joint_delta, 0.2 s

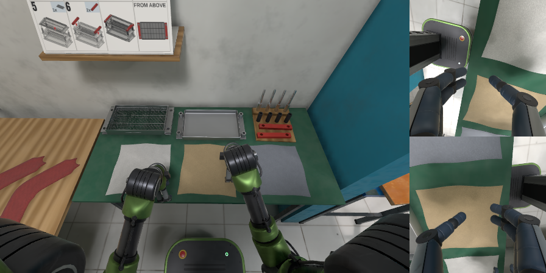R joints -26 -7 135 -17 -91 -160, 409 -98 901, 0 0 -100, -100 2 0, 43, tips 0 -30 145, 12 30 146, -12 30 146. L joints -16 -22 142 -10 -84 -156, 342 149 870, -4 -11 -99, 99 13 -5, 39, tips 0 29 146, 12 -28 147, -12 -28 147. Torso joints 578. Base. Head 0 55. Camera 104 0 1573, 57 0 -82, 0 -100 0

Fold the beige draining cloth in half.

R500500500500500500488t500504499i500495500m500495500 L446587463467455480499t500500501i500500500m500500500 B500500500
